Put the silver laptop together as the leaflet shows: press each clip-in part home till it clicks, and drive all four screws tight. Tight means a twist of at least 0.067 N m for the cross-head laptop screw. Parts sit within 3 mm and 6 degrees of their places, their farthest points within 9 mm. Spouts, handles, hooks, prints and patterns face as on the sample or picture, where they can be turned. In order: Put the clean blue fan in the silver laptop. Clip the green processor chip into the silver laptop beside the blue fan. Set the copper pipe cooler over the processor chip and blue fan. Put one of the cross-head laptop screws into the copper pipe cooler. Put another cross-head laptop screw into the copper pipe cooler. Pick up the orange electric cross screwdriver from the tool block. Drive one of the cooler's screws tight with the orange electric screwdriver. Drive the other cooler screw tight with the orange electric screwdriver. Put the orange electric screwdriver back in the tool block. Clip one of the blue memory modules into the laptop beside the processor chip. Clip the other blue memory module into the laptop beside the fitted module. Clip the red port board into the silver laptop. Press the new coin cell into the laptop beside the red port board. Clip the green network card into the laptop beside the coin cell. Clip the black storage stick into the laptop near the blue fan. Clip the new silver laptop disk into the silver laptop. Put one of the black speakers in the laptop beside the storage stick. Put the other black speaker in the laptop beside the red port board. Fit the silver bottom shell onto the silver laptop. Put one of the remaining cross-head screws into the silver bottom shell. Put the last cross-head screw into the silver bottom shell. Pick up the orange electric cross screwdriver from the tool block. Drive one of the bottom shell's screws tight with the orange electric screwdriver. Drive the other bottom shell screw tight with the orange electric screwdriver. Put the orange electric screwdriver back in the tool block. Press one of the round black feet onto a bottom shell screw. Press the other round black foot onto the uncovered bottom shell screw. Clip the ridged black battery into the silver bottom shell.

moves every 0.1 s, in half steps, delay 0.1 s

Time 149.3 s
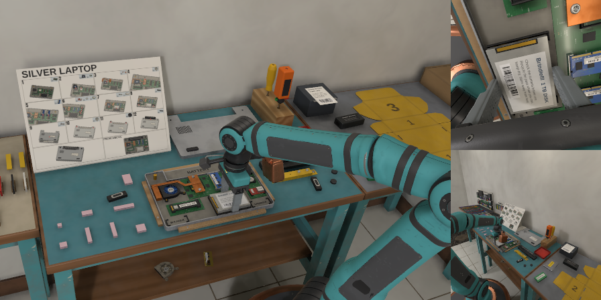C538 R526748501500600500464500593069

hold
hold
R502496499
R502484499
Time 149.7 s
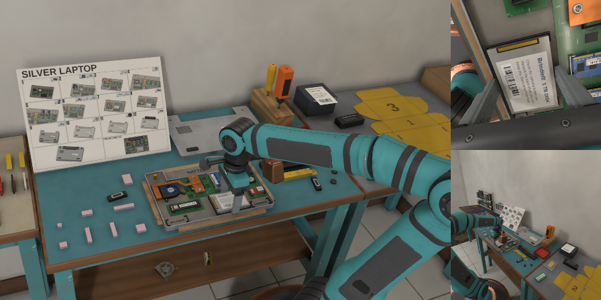C538 R526749501500600500464501593076

R502472499
R500474500
hold
R500496500
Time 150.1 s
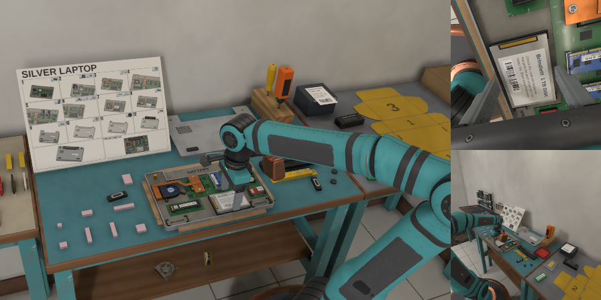C538 R526745501500600500464500593076

hold
R501500497500500500460
R501500497500500500460
R501498497500500500460
R500498500501500502460
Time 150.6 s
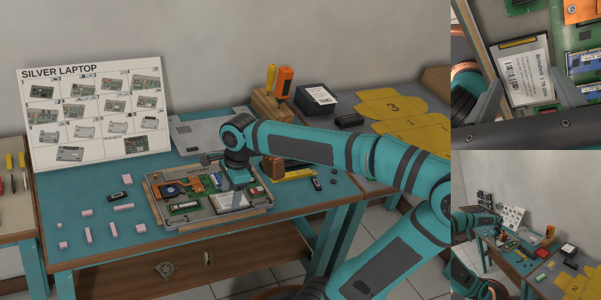C538 R526745501500600500464501593044

R500498500501500502464
hold
R501498497
hold
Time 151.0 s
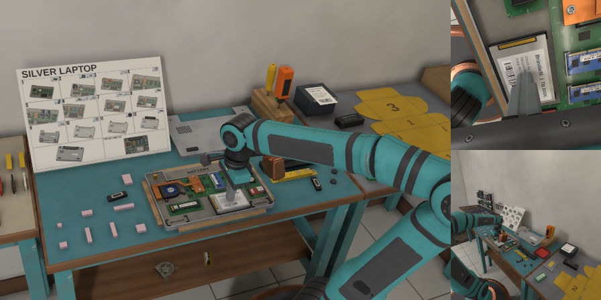C538 R526745501500600500464500593000

R501502497
R502510499
R502524499
R502542499
R501544497
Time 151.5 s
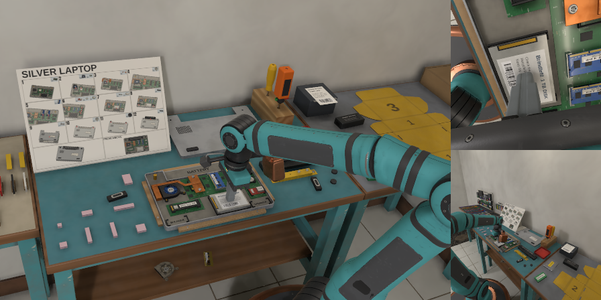C538 R526747501499600500464500593000

R501546497
R501546497499500498500
hold
hold
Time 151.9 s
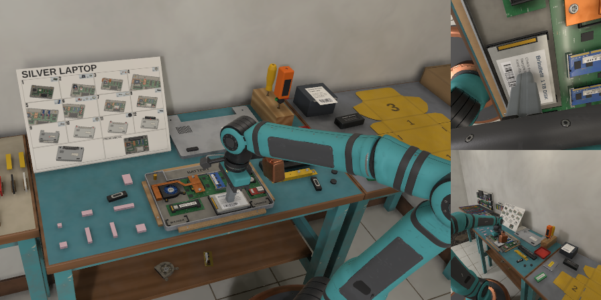C538 R526747501499600501464499593000

R501522497
R501498497
R501468497
R493444499
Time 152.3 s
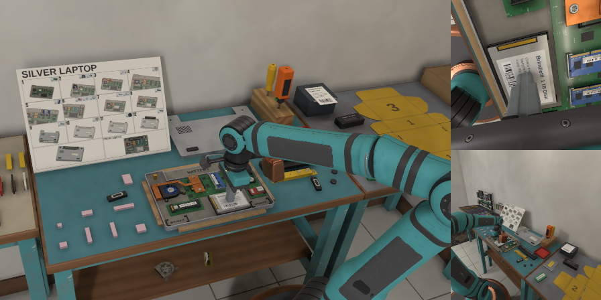C538 R526747501500600500464500593000

R456438499500498500500
R413456500500494500530
R378476499500492500500
R364486501500492500500
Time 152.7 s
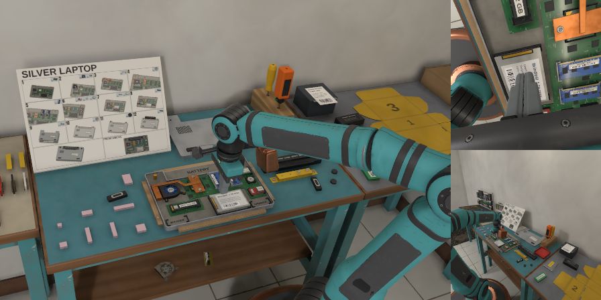C538 R518739501500600500462500593010

R363488499501492502500
R361490500501492502500
R362492497499490503500
R363494499498490501500
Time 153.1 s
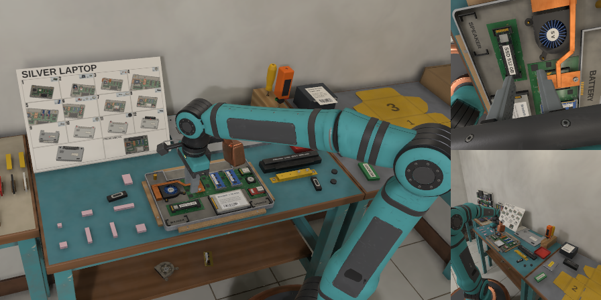C538 R495737502501600501458500591030

R363498499498490501500
R363502499501492502500
R363508499501492502500
R365512499501492502500
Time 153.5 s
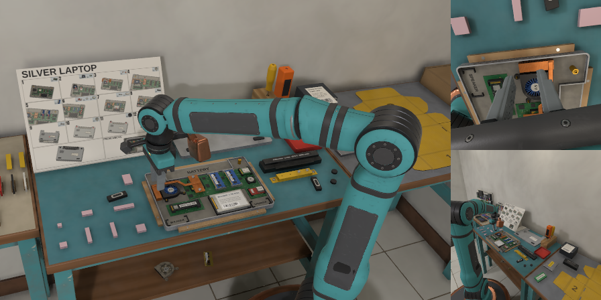C538 R469737502501600500453500588030

R366522502499490503500
R376528500499492503500
R413524500499494503500
R456512499
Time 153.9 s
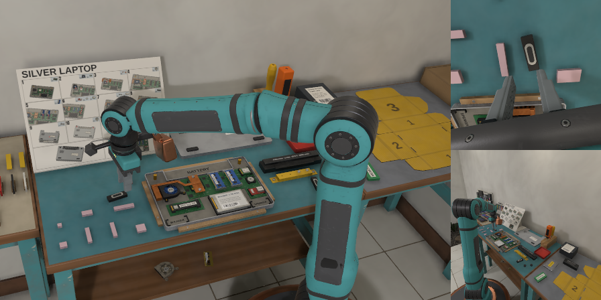C538 R447742502501600500449500586030

hold
hold
hold
hold
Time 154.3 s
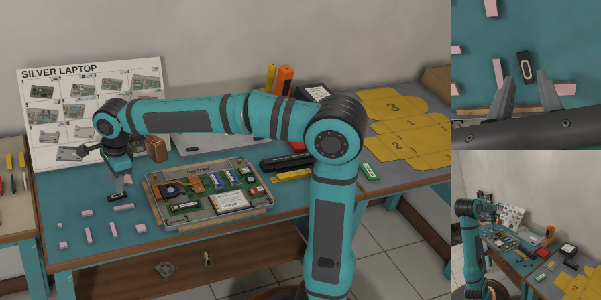C538 R446742502500600500448500586030

hold
hold
R503496501
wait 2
R504528498
R504554498
R502558499
R502536499
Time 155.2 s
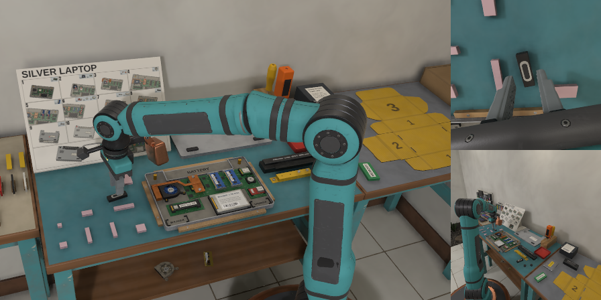C538 R446746502500600500448500586030

hold
hold
hold
R502498499500500500470
hold
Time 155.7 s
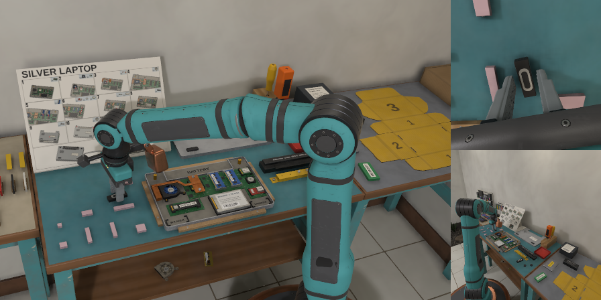C538 R446751502500600500448500586030

hold
hold
hold
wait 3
R502476499
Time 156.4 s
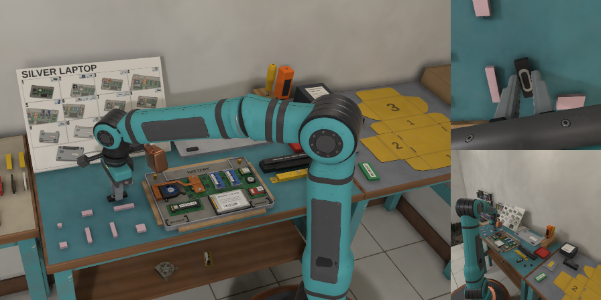C538 R446751502500600500448500586017

R502442499
R522424491500502500500
R554436475500506500500
R587460459500510500500
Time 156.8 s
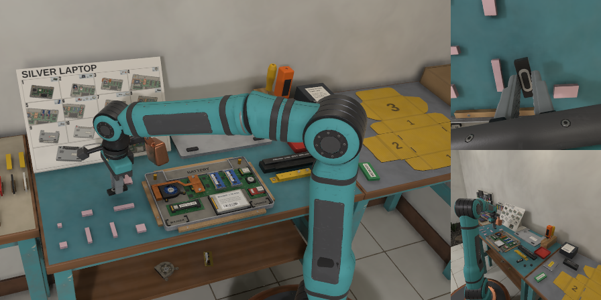C538 R447743502500600500449500586017

R603478450500512500500
R608486448500512500500
R607492446500512500500
R609496445500512500500
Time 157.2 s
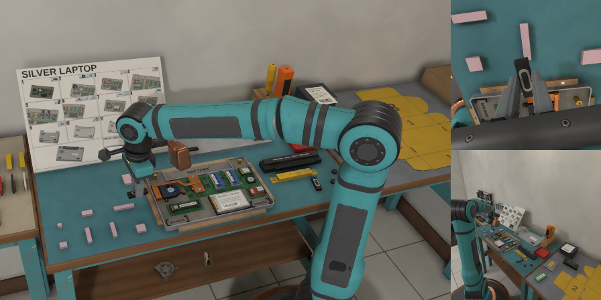C538 R466739493500600500455500589017

R607500446499512498500
R608510448499512498500
R605520449499512498500
R587522459
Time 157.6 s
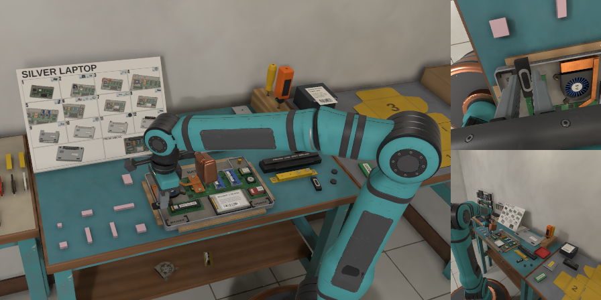C538 R481740485500600500461500592017

R554514475
R523506488500502500500
hold
hold
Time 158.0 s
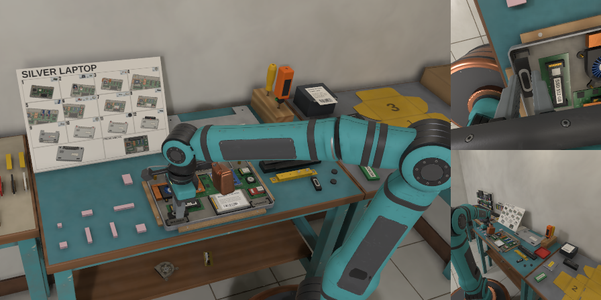C538 R490743480500600500464500593017

hold
R502514499
R502530499
R502536499
R499526498
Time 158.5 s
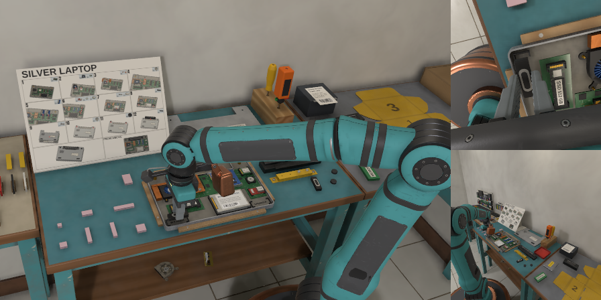C538 R490745480500600500464500593017

hold
hold
R502500499
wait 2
R502500499500500500510
